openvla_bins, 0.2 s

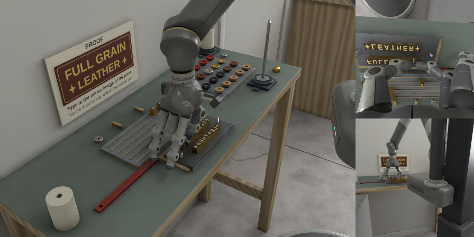R 21 55 958, 5 85 53, -58 46 -68, 7, tips 0 -18 158, 30 111 168, 0 12 160, -30 101 174. Base. Camera 631, -3 -82 -57

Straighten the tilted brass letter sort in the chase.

127 128 129 119 136 116 0 128 128 128 128 128 128 128 128 128 128 128 128 128 128 128
